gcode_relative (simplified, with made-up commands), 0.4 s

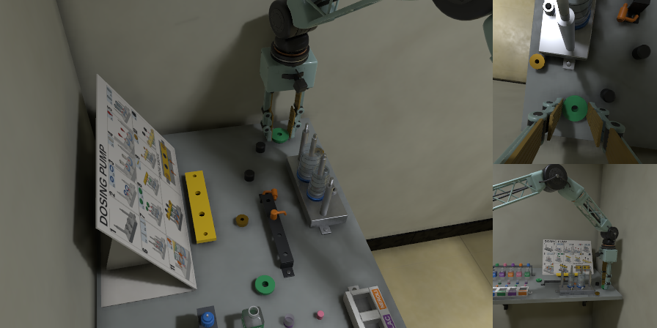R 334 -924 34, 0 0 -100, 100 0 0, 50. Base. Camera 658 -42 885, -18 -66 -73, -98 22 4

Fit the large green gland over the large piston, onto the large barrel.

G91 G1 X-2.7 Y19.6 Z52.2 A0.0 B0.0 C0.0 S46.2
